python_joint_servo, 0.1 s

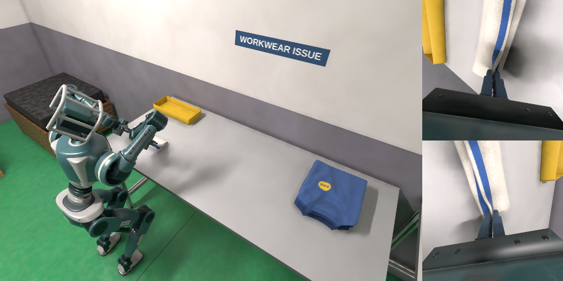R joints 130 16 -130 131 64 -61 32, 420 -80 855, 61 -2 -79, 79 -1 61, 5. L joints 122 45 -127 141 53 -69 15, 413 164 854, 62 0 -79, -79 -1 -62, 4. Torso joints 258. Base. Camera -340 -1067 1923, 62 43 -66, 58 -82 0
right.servo_j([2.274, 0.284, -2.274, 2.294, 1.119, -1.060, 0.558])
right.gripper.move(0.005)
left.servo_j([2.123, 0.781, -2.213, 2.453, 0.927, -1.202, 0.257])
left.gripper.move(0.004)
torso.move(0.258)
base.move(0.000, 0.000, 0.000)

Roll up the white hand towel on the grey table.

right.servo_j([2.260, 0.275, -2.276, 2.301, 1.100, -1.070, 0.581])
right.gripper.move(0.006)
left.servo_j([2.106, 0.777, -2.219, 2.463, 0.899, -1.210, 0.278])
left.gripper.move(0.001)
